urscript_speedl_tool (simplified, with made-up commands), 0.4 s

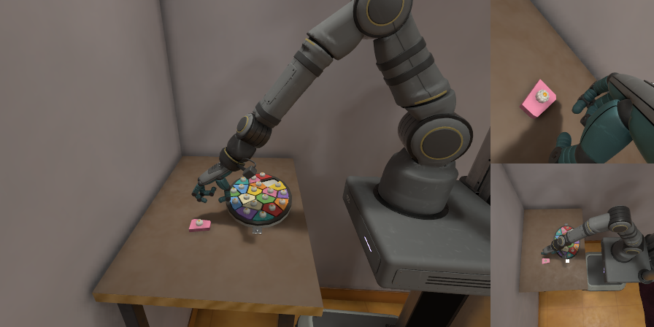R -87 389 524, 1 100 0, -100 1 2, 17, tips 13 19 90, 14 60 92, 6 36 62. Base. Camera 1289, -1 47 88, 100 1 0

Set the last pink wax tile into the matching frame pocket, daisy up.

speedl(in_tool([0.051, 0.065, 0.027, -0.02, -0.01, -0.83]), a=5)
rq_move(203)
set_thumb([0.000, 0.000, 0.000])
set_index([0.000, 0.000, 0.000])
set_middle([0.000, 0.000, 0.000])
set_base([0.000, 0.000, 0.000])
